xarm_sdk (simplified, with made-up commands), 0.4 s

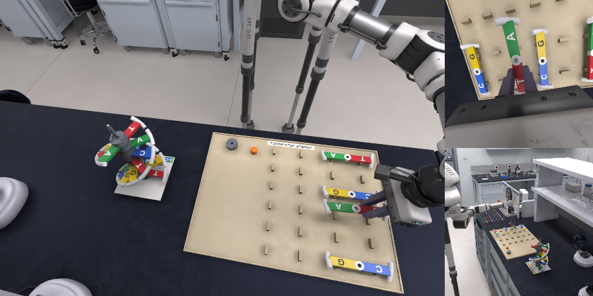R 779 207 87, 2 -31 -95, -100 -3 -1, 19. Base. Camera 1009 -79 668, -52 -14 -84, -17 98 -6
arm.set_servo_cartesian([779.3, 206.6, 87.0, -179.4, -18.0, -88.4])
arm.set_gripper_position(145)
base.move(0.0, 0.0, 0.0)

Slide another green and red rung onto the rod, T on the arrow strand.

arm.set_servo_cartesian([767.0, 113.9, 132.4, -179.9, -18.3, -72.4])
arm.set_gripper_position(70)
